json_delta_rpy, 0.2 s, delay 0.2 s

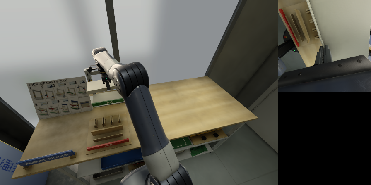R 631 126 304, -1 0 -100, 100 -2 -1, 3. Base. Camera 21 127 782, 70 -25 -67, -33 -94 0

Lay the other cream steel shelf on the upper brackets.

{"arm": {"position": {"x": 15.0, "y": -0.5, "z": -2.4}, "rotation": {"roll": -0.1, "pitch": -0.2, "yaw": -0.3}, "grip": 0.00}}
